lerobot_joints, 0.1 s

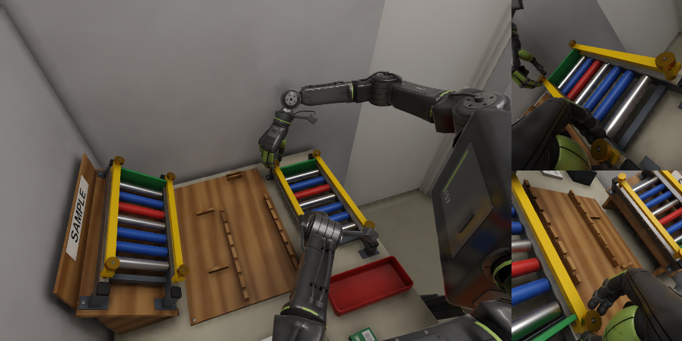R joints 64 55 -69 76 107 -63 -57, 532 -295 96, 0 0 -100, 39 92 0, 28, tips 15 25 124, 23 68 126, 6 68 126, -10 40 66, -22 40 59. L joints 84 32 -105 122 62 -42 21, 339 -19 95, 0 0 -100, -22 97 0, 28, tips 15 -26 124, 23 -68 126, 6 -69 125, -10 -41 65, -21 -39 59. Torso joints 466. Base. Camera 329 420 782, 26 -67 -70, -95 -31 -6
{"right_j1.pos": 64.2, "right_j2.pos": 55.3, "right_j3.pos": -68.7, "right_j4.pos": 75.8, "right_j5.pos": 106.6, "right_j6.pos": -63.2, "right_j7.pos": -56.9, "right_grip.pos": 29, "right_thumb_x.pos": 15.0, "right_thumb_y.pos": 25.3, "right_thumb_z.pos": 124.4, "right_index_x.pos": 23.2, "right_index_y.pos": 68.2, "right_index_z.pos": 125.9, "right_middle_x.pos": 5.8, "right_middle_y.pos": 68.0, "right_middle_z.pos": 125.5, "right_ring_x.pos": -9.8, "right_ring_y.pos": 40.4, "right_ring_z.pos": 65.9, "right_little_x.pos": -21.7, "right_little_y.pos": 39.7, "right_little_z.pos": 59.0, "left_j1.pos": 83.5, "left_j2.pos": 32.4, "left_j3.pos": -105.0, "left_j4.pos": 121.5, "left_j5.pos": 62.3, "left_j6.pos": -41.7, "left_j7.pos": 21.4, "left_grip.pos": 29, "left_thumb_x.pos": 14.7, "left_thumb_y.pos": -25.5, "left_thumb_z.pos": 124.2, "left_index_x.pos": 23.4, "left_index_y.pos": -68.0, "left_index_z.pos": 125.8, "left_middle_x.pos": 6.3, "left_middle_y.pos": -68.8, "left_middle_z.pos": 125.1, "left_ring_x.pos": -9.9, "left_ring_y.pos": -40.7, "left_ring_z.pos": 65.1, "left_little_x.pos": -21.3, "left_little_y.pos": -38.6, "left_little_z.pos": 59.1, "t1.pos": 466.2, "forward.pos": 0.0, "left.pos": 0.0, "turn_left.pos": 0.0}

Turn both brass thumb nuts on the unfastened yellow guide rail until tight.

{"right_j1.pos": 64.3, "right_j2.pos": 55.1, "right_j3.pos": -68.5, "right_j4.pos": 75.3, "right_j5.pos": 106.9, "right_j6.pos": -64.2, "right_j7.pos": -58.6, "right_grip.pos": 29, "right_thumb_x.pos": 15.0, "right_thumb_y.pos": 24.6, "right_thumb_z.pos": 124.5, "right_index_x.pos": 23.2, "right_index_y.pos": 68.0, "right_index_z.pos": 125.9, "right_middle_x.pos": 5.8, "right_middle_y.pos": 68.0, "right_middle_z.pos": 125.5, "right_ring_x.pos": -9.8, "right_ring_y.pos": 40.2, "right_ring_z.pos": 65.6, "right_little_x.pos": -20.7, "right_little_y.pos": 38.7, "right_little_z.pos": 59.8, "left_j1.pos": 83.2, "left_j2.pos": 32.2, "left_j3.pos": -104.4, "left_j4.pos": 122.2, "left_j5.pos": 59.8, "left_j6.pos": -43.4, "left_j7.pos": 25.0, "left_grip.pos": 29, "left_thumb_x.pos": 14.6, "left_thumb_y.pos": -25.6, "left_thumb_z.pos": 124.2, "left_index_x.pos": 23.3, "left_index_y.pos": -68.0, "left_index_z.pos": 125.8, "left_middle_x.pos": 6.3, "left_middle_y.pos": -68.8, "left_middle_z.pos": 125.1, "left_ring_x.pos": -9.9, "left_ring_y.pos": -40.7, "left_ring_z.pos": 65.3, "left_little_x.pos": -21.1, "left_little_y.pos": -39.1, "left_little_z.pos": 59.3, "t1.pos": 465.7, "forward.pos": 0.2, "left.pos": 0.1, "turn_left.pos": 0.0}
